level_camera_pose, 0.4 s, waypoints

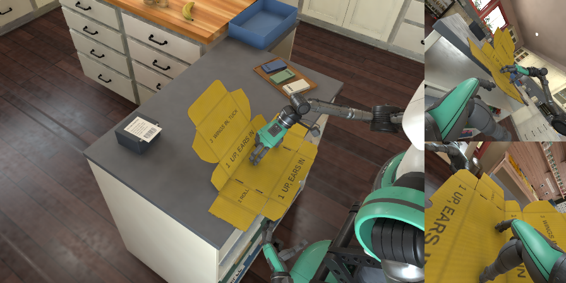R 190 997 798, -13 98 13, -77 -2 -64, 96, tips 15 -12 123, 24 106 124, 6 106 125, -10 40 66, -21 39 59. L 236 1035 512, 62 -3 78, 78 0 -62, 96, tips 15 12 123, 24 -106 124, 6 -106 125, -10 -40 66, -22 -39 60. Base. Camera 1871, 0 76 65, 100 0 0
R547749449487598513423498436096t500500500i500500500m500500500r500500500l500500500 L559759378562497578578500438096t500500500i500500500m500500500r500500500l500500500 B500500500

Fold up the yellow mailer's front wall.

R548753450488598513423499436096l499500500 L571758396t500499500i500501500m500501500l501500499
